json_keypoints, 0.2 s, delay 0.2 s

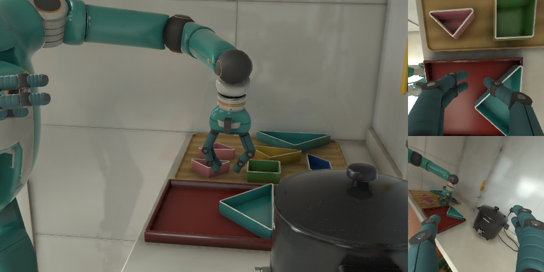R 443 -161 338, 48 88 -7, 81 -41 42, 126, tips 0 -75 146, 12 74 147, -12 74 147. L 466 346 84, -12 13 -98, 93 36 -6, 27, tips 0 22 145, 12 -22 146, -12 -21 147. Base. Camera 1003 -600 521, -51 80 -32, 84 54 1
{"right": {"points": [385.6, -265.7, 346.9, 383.7, -130.9, 307.6, 502.2, -190.4, 368.9], "thumb": [0.0, -74.9, 145.6], "index": [11.5, 73.6, 146.7], "middle": [-11.5, 73.6, 146.7]}, "left": {"points": [479.9, 330.1, 202.4, 487.9, 354.6, 82.9, 444.3, 337.9, 85.7], "thumb": [0.0, 22.3, 145.3], "index": [11.5, -21.8, 146.4], "middle": [-11.5, -21.4, 146.7]}, "base": [0.0, 0.0, 0.000]}

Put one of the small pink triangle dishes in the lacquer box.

{"right": {"points": [385.9, -266.0, 347.1, 384.0, -131.1, 307.7, 502.5, -190.7, 368.9]}, "left": {"points": [447.5, 371.7, 200.7, 454.7, 384.5, 79.3, 408.1, 381.3, 85.3], "thumb": [0.0, 23.2, 145.0], "index": [11.5, -21.9, 146.4], "middle": [-11.5, -21.5, 146.7]}, "base": [0.1, 0.0, 0.000]}
